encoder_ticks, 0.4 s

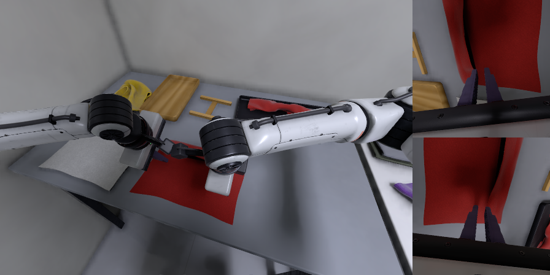R joints 84 19 -93 121 63 -100 28, 397 -55 44, 36 -12 -92, 88 -27 38, 16. L joints 79 45 -87 123 61 -80 -27, 457 127 45, 37 -11 -92, -88 27 -39, 16. Torso joints 281. Base. Head 0 48. Camera 149 0 468, 67 0 -74, 0 -100 0
2999,2262,993,3425,2761,909,2364,16,2951,2558,1060,3449,2745,1141,1735,16,281,0,0,2048,2047,2595

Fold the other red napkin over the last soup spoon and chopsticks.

3015,2285,1066,3392,2933,937,2311,16,3001,2529,1093,3391,2941,1041,1684,16,280,0,0,2048,2047,2595
